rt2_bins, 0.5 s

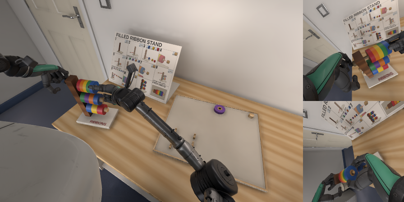R 576 174 212, 6 100 3, 71 -2 -70, 45, tips 14 16 124, 24 76 126, 6 77 125, -10 43 56, -22 41 51. L 559 318 208, 0 -18 -98, -100 4 -1, 19, tips 17 -24 106, 17 -71 108, 6 -44 74, -10 -40 66, -22 -39 59. Base. Camera 178 -152 601, 67 17 -72, 20 -98 -4

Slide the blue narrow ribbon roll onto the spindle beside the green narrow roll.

0 128 127 128 128 128 128 114 127 117 129 129 136 129 128 136 129 128 128 128 128 128 128 128 128 128 128 128 128 205 128 128 128 128 128 127 128 128 128 128 128 128 128 128 128 128 128 128
